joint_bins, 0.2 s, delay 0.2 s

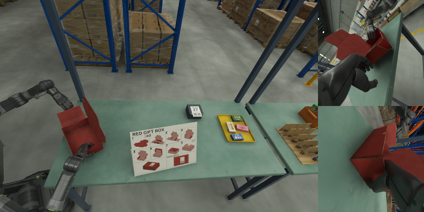R joints 48 51 -29 113 80 -63 -65, 532 -185 25, 61 7 -79, -6 100 5, 3, tips 15 38 124, 19 57 123, 4 57 125, -12 58 121, -27 58 109. L joints 52 55 -21 110 99 -73 -46, 492 211 88, 29 -23 -93, -16 95 -28, 37, tips 15 -21 124, 21 -73 125, 4 -73 125, -12 -73 122, -28 -76 109. Torso joints 174. Base. Camera 539 -802 1014, 45 54 -71, 82 -56 9

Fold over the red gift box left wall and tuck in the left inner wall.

128 128 128 128 128 128 128 0 127 128 128 128 128 128 128 128 128 128 128 128 128 128 128 141 119 121 134 117 126 142 149 128 130 128 128 126 128 128 124 128 128 126 128 128 126 128 128 128 128 128
